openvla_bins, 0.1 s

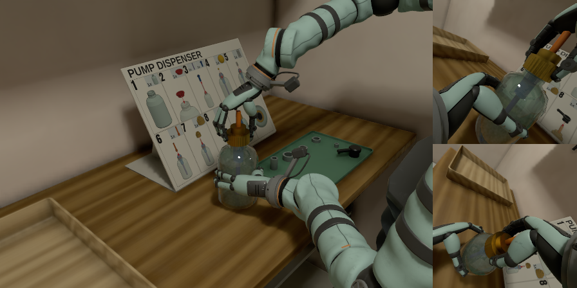R 44 -21 804, 3 89 45, -99 9 -11, 42, tips 11 9 105, 20 64 105, 5 63 106. L 45 64 834, -23 -21 95, 97 -13 21, 81, tips 13 14 101, 18 -81 106, 4 -81 106. Base. Camera 513, -2 -89 -45

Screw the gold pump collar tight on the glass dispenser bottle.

128 128 128 128 165 147 86 128 128 127 128 128 128 128 128 128 128 128 128 128 128 128 216 128 128 128 128 128 128 128 128 128 128 128 128
